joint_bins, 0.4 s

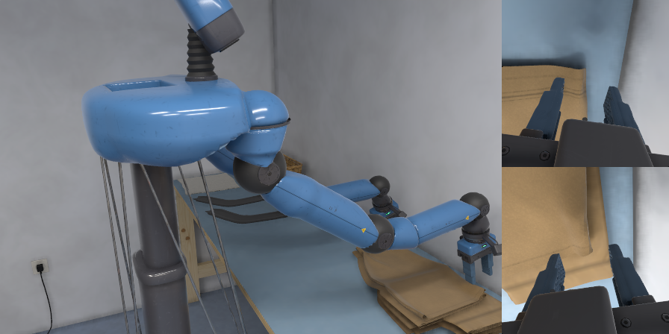R joints 2 48 52 0 -88 -91, 739 -240 110, 20 0 -98, 98 -3 20, 53. L joints -8 44 50 -16 -73 95, 762 178 80, 40 21 -90, 92 -12 38, 48. Torso joints 684. Base. Camera -273 -1050 788, 36 89 -28, 92 -38 -5

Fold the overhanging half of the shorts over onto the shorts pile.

132 125 147 129 112 124 144 130 124 148 136 106 123 137 128 128 128 128
